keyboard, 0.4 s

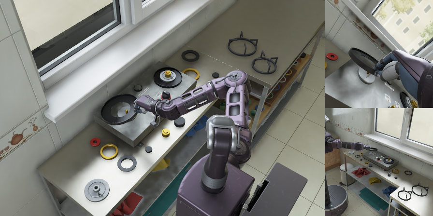R -103 1086 971, -38 88 29, -70 -48 54, 0, tips 11 36 103, 21 43 106, 5 47 106, -9 36 47, -18 35 43. Base. Camera 1232, 0 74 67, 100 0 0

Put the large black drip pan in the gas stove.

> d5 f20 w5
